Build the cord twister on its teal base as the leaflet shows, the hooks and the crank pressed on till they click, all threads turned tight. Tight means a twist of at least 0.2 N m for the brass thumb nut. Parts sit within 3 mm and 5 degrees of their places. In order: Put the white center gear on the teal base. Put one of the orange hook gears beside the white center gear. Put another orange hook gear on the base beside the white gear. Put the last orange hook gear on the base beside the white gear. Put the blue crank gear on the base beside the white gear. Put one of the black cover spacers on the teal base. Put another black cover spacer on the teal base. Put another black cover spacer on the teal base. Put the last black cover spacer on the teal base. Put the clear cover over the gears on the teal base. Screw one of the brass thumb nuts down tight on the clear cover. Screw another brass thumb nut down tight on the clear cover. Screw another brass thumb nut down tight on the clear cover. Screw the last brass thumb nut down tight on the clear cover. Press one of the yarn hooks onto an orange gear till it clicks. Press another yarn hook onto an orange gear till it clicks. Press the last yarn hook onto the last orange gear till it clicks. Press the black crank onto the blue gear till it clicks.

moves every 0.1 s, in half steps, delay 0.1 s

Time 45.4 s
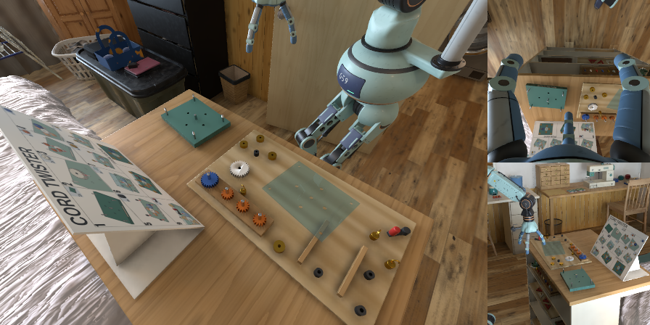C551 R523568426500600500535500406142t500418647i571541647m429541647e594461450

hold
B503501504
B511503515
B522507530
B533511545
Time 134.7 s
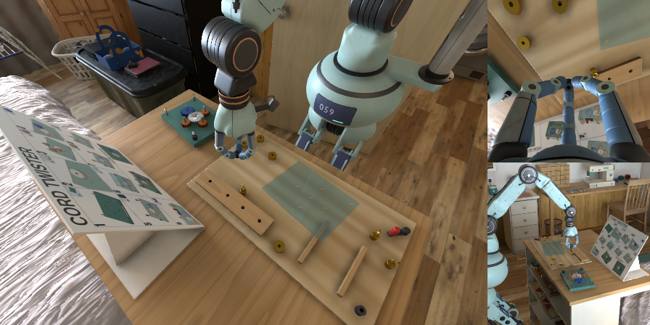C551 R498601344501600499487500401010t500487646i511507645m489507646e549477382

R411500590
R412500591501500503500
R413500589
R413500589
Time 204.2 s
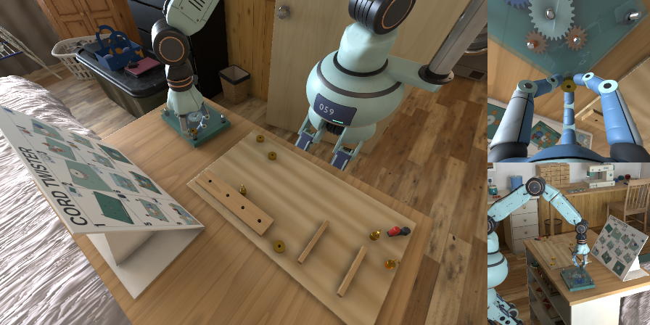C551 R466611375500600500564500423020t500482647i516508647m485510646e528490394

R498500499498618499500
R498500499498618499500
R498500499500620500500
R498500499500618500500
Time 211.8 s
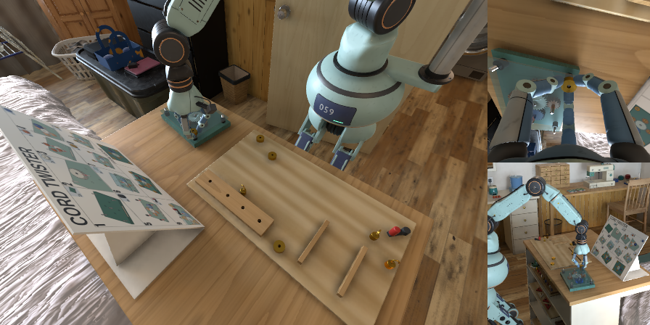C551 R466612375500600500408500461018t500483645i515508646m485508645e528490394

R500498500500568500500t500520489i473484480m526487482
R500498500500568500500t500515493i478487486m521490488
R500498500500568500500
R500498500500570500500i477488485
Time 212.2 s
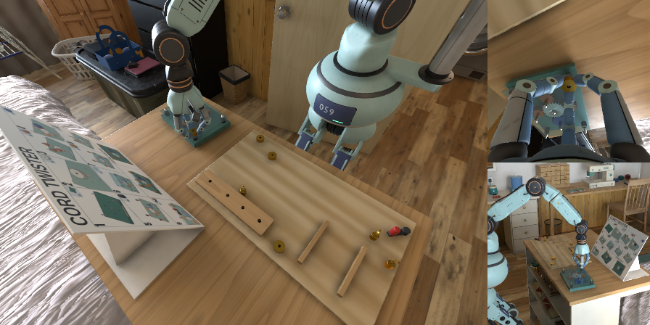C551 R466612375500600500402500518019t500482646i516507646m486509646e528490394

R500498500500570500500t500516492m520488488
R500498500499568502500t500517491i474491484m520485486
R500498500499570502500t500515492i475494486m517484488
R502498501500568500500i475495486m516483488
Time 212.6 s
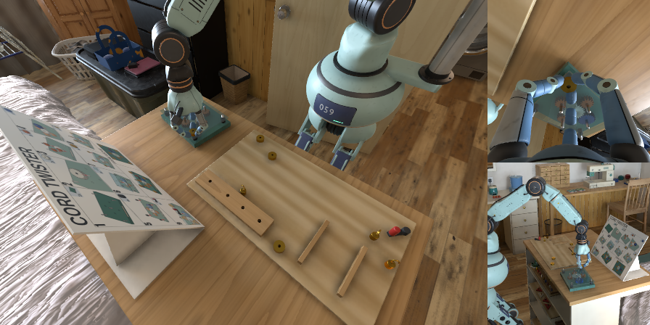C551 R466612374500600500420500560018t500483646i516504646m488512645e528490394

R500498500500568500500m516482488
R500498500498570499500
R502498501498570499500i474496486
R502498501500570500500m516481487
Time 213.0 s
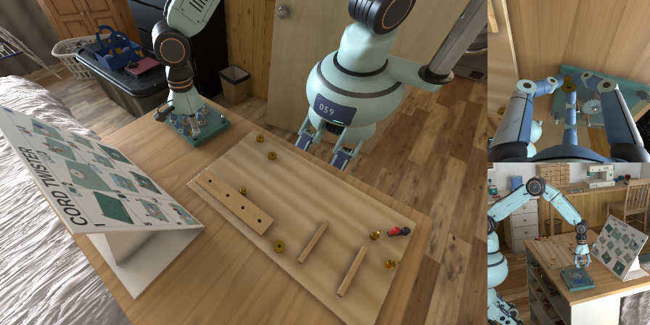C551 R466612374500600499467500594018t500483645i516504646m487512646e528490394

R502498501500568500500t500516492i472496485m517480486
R502498501500568500500t500518490i469495482m520478483
R502498501500570500500t501521488i467494478m522476480
R503498499500570500500t501522488i466494478m523475479
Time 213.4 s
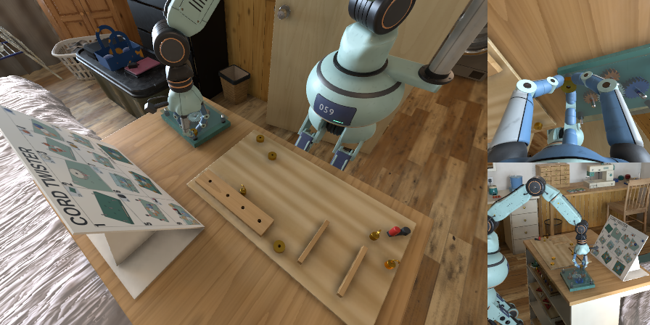C551 R466612374500600500511500599018t500483645i516504646m487512646e528490394

R503498499500568500500t501522488i465495478m523474479
R502498501500552500500t501521488i465497478m522472479
R504498502500534500500
R504496500500526500500t501521488i464499479m520470479
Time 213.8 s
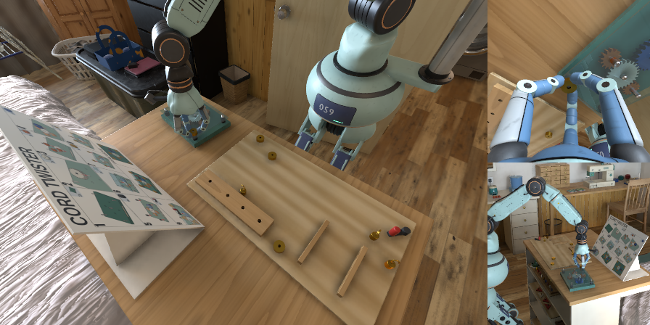C551 R466612374500600500554500584017t500484645i516502645m489514645e528490394

R500500500500496500500t501521487i464500478m520469478
hold
R502498501500494500500t501521488i464501479m519468478
hold
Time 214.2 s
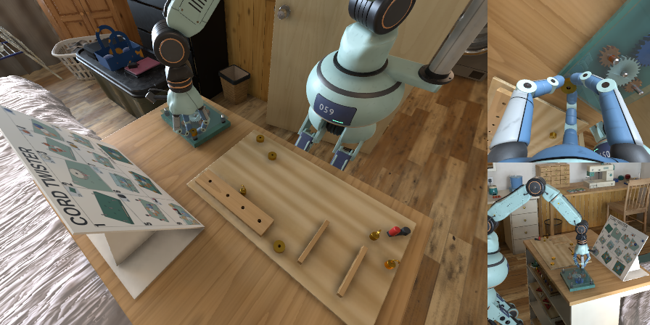C551 R466612375500600500557500582017t500484645i515503645m488513646e528491394

hold
R503498499t501515492i473498485m519477484
Rt500505498i492499497m505493497
Rt500499500i501501500m499500500
R501496498t500497500i502502500m497501500
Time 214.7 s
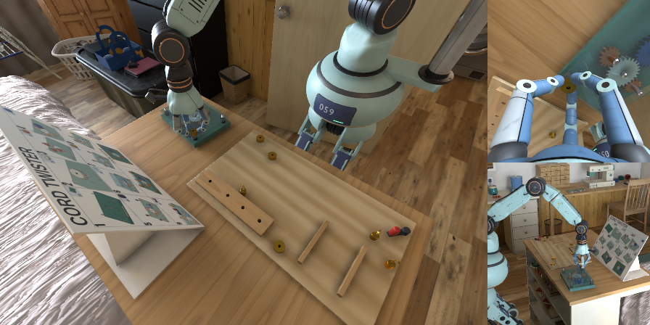C551 R466612375500600500556500583019t500483646i516502646m487514646e528490394

R500492500t500497500i502503500m496501500
R502486501
R502478501
R504470500500498500500t500498500i504504500m497501500
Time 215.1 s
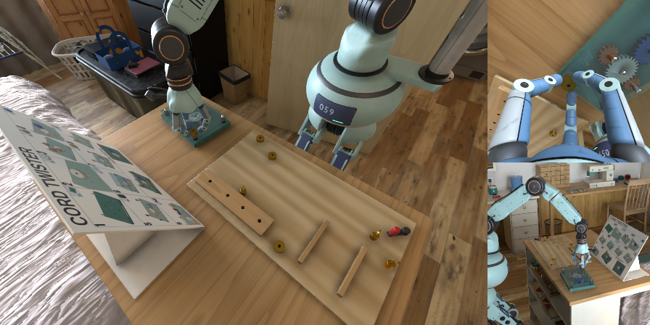C551 R466610375500600500557500582025t500479646i519505646m484515646e529489394

R520468500500486500500t500496500i504505500m496499500
R536472499500472500500t500496501i503506501m495498501
R548478496500458500500t500497501
R556484498500448500500i500503501
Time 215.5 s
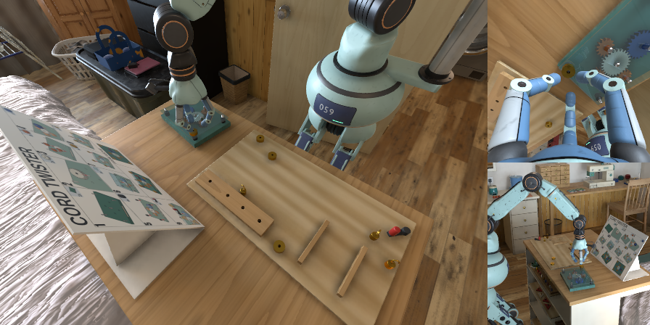C551 R470604375499600500547501588032t500476646i522510646m480514646e533484395

R560490500503440499500
R561494498503436499500t500499500i500501500m499500500
R559498497501436498500
R561500498500434500500
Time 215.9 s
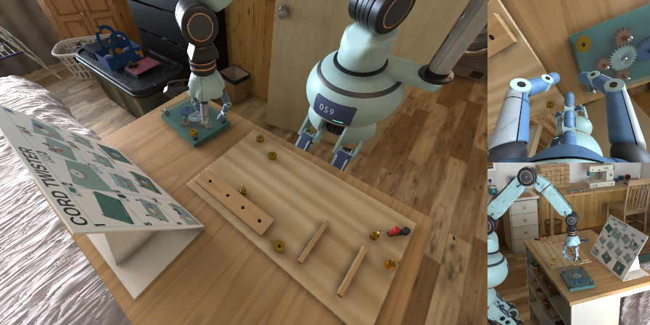C551 R483601374499600500506500600035t500475647i522513647m478513647e541476395

R561500498500434500500
R561500498501434498500
R561502498501434498500
R558504499501436498500
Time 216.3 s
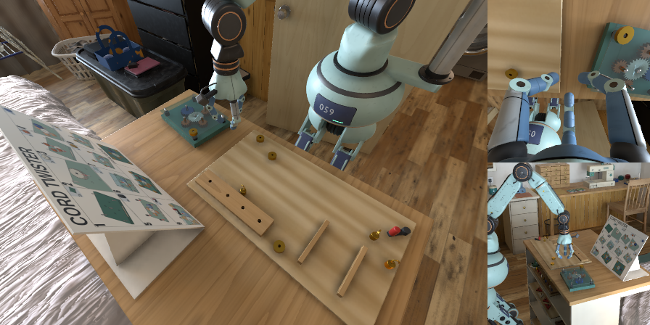C551 R498601374499600500451499587036t500474646i522513647m478513647e550470395

R560506500501436498500
R561510498500436500500
R555516497500438500500
R546522497501444498500
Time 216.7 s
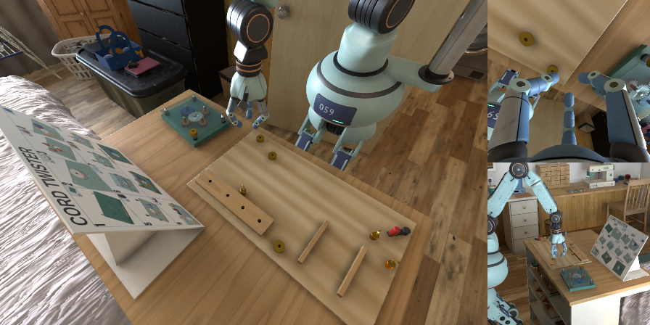C551 R511603374499600500416499554036t500474646i522513647m478513647e555467395

R531526499501454498500
R518528500500466500500
R509524500500480500500
R503516499
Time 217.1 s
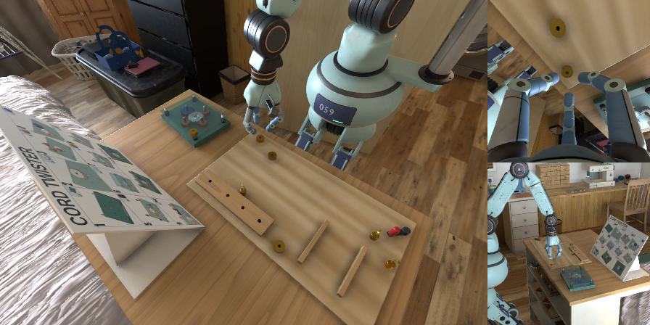C551 R517609374499600500403499525036t500474646i522513647m478513647e553469393

R500508500
hold
hold
hold
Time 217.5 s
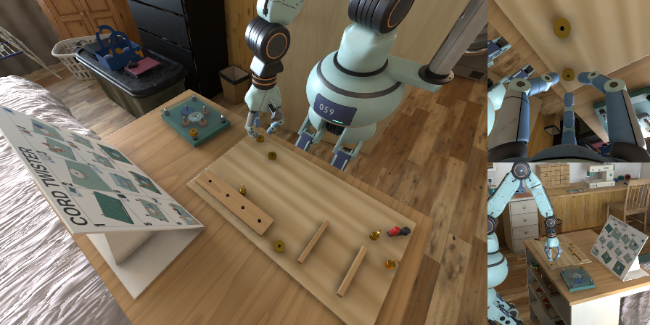C551 R517610374500600500403500524036t500474646i522513647m478513647e553470392

R500508500500490500500
R500516500500478500500
R500526500500472500500
R502530501500474500500
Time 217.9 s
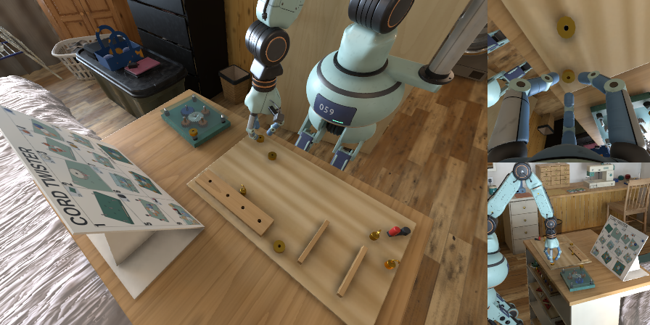C551 R517613374500600500401500513036t500474646i522513647m478513647e551471391

R500530500500484500500
R500526500
R500518500
R500510500
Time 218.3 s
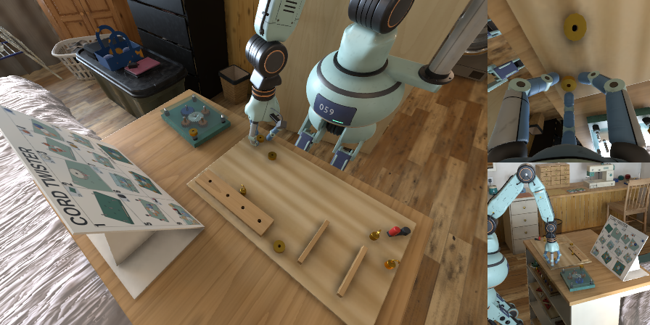C551 R518619374500600500400500503036t500474646i522513647m478513647e547475389

R500506500
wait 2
R500500500m500499500
R500498500t500504500i496498500m504497500
hold
Rt500505500i496498500m504498500
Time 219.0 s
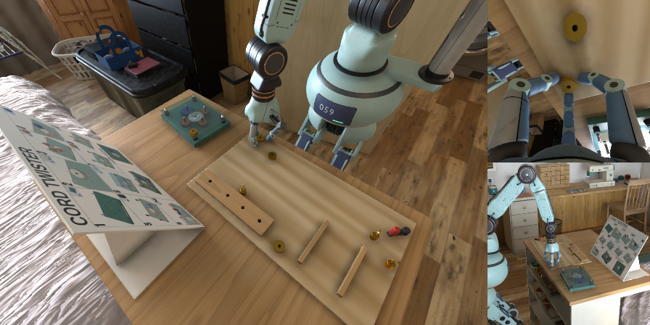C551 R518619374500600500400500503034t500475646i522512647m478512647e546475388

Rt500504500i496498500m504498500
Rt500504500i496498500m504498500
Rt500505500i496497500m504497500
Rt500501500i499499500m501499500
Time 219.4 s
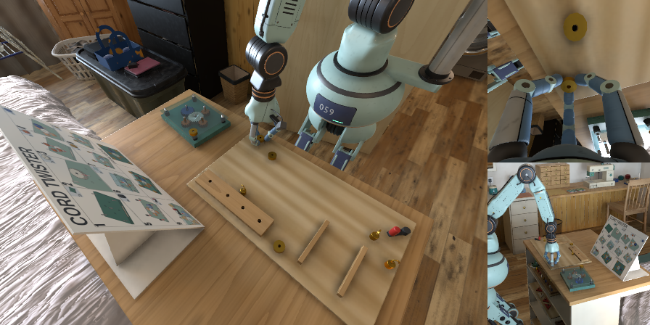C551 R518619374500600500400500503022t500481647i516509647m483510647e547475388

Rt500505497i493496496m507496496
Rt500510495i486492492m514492492
Rt500514493i482490489m518490489
R500498500i483491490m517490490
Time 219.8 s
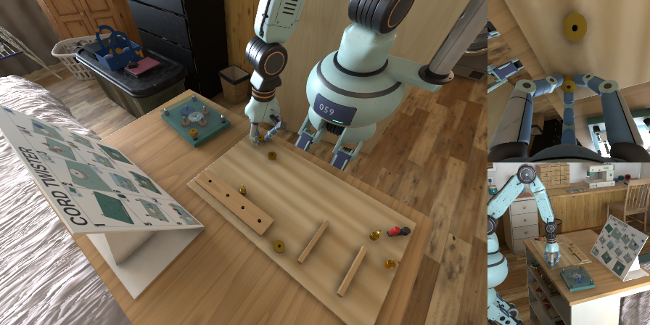C551 R518619374500600500400500503020t500482646i515508646m485509646e547475388

R500496500
R500492500
R500486500
R500480500
